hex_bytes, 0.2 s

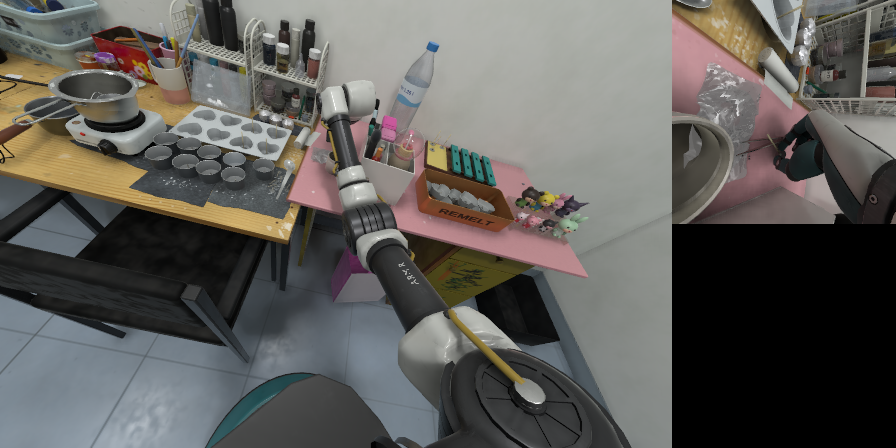R 114 410 674, 48 82 32, -73 17 66, 2, tips 15 34 124, 16 59 125, 7 44 74, -9 41 66, -21 39 60. Base. Head -38 36. Camera 429, 17 78 61, 98 -21 0

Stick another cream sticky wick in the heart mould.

80D801810800800800FA4800800800800800800800800800800800800800800800800800800800800
